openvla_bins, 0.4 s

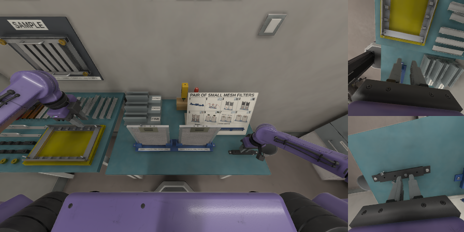R 419 199 696, 0 58 81, -100 0 0, 19. L -414 24 521, 0 57 82, 0 -82 57, 26. Base. Head 0 55. Camera 1451, 0 -57 -82

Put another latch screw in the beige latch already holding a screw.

128 128 128 128 128 128 51 128 128 128 128 128 128 70 128 128 128 128 128
